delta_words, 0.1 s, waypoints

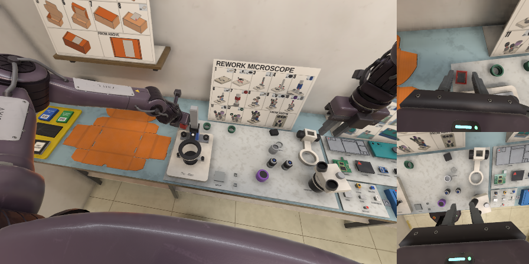R 401 410 286, 0 100 1, 99 0 -17, 31. L -70 604 498, 20 82 54, 93 0 -36, 44. Base. Camera 673, 0 82 57, 100 0 0

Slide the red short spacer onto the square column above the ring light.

R right 11 up 3 near 2 tipaway 0 L left 1 up 1 near 1 tipnear 1 B500500500
